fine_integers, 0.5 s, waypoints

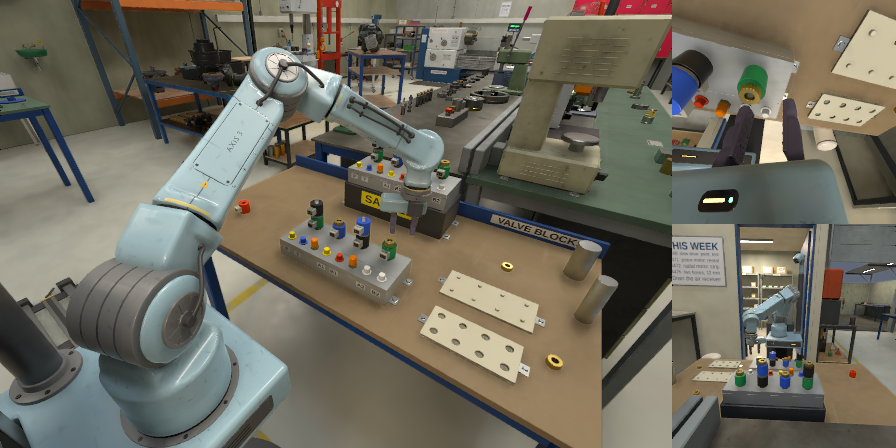R 601 -119 149, -5 -2 -100, 46 -89 0, 36. Base. Camera -3 -343 572, 67 50 -55, 60 -80 0
60105,-11928,14911,30399,7482,-781,3578,0,0,0

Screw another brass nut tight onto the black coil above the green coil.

68685,-21745,11911,21276,20396,-2737,3577,-3,22,0
